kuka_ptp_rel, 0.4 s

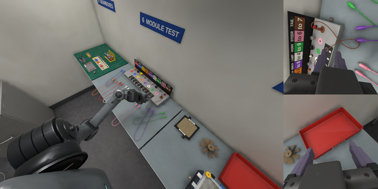R joints -6 -2 20 133 16 -78 -13, 454 -431 226, 68 -30 -67, -41 -91 0, 94. L joints -3 22 16 113 -56 -55 -31, 518 356 132, 68 -4 -73, -74 -6 -67, 25. Torso joints 475. Base. Head 50 55. Camera 206 56 798, 37 44 -82, 77 -64 0

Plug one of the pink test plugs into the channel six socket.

R: PTP_REL {A1 0.03, A2 -0.14, A3 0.08, A4 -0.07, A5 -0.06, A6 0.11, A7 -0.10}
L: PTP_REL {A1 -18.91, A2 9.38, A3 -3.80, A4 8.68, A5 26.72, A6 10.20, A7 -42.07}
